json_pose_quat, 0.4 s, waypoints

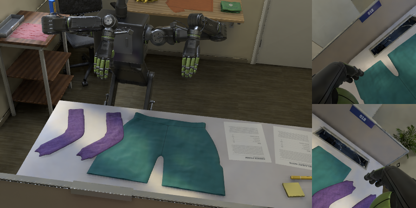R 424 47 1106, 0 0 -100, 100 0 0, 96, tips 15 -12 123, 21 106 124, 4 106 125, -13 107 122, -28 104 102. L 374 410 1142, 0 0 -100, -100 0 0, 96, tips 15 12 123, 21 -106 124, 4 -106 125, -13 -107 122, -28 -104 102. Base. Camera 1859 510 2027, -79 -12 -60, -18 98 4
{"right": {"position": [0.424, 0.047, 1.106], "rotation": [0.001, 0.707, 0.707, -0.002], "gripper": 0.096, "thumb": [0.015, -0.012, 0.123], "index": [0.021, 0.106, 0.124], "middle": [0.004, 0.106, 0.125], "ring": [-0.013, 0.107, 0.122], "little": [-0.028, 0.104, 0.102]}, "left": {"position": [0.374, 0.410, 1.142], "rotation": [0.002, 0.707, -0.707, 0.001], "gripper": 0.096, "thumb": [0.015, 0.012, 0.123], "index": [0.021, -0.106, 0.124], "middle": [0.004, -0.106, 0.125], "ring": [-0.013, -0.107, 0.122], "little": [-0.028, -0.104, 0.102]}, "base": [0.000, 0.000, 0.000]}

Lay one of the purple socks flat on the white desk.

{"right": {"position": [0.424, 0.046, 1.106], "rotation": [0.000, 0.707, 0.707, -0.001]}, "left": {"position": [0.374, 0.409, 1.142], "rotation": [0.001, 0.707, -0.707, 0.000]}, "base": [0.010, 0.022, 0.000]}
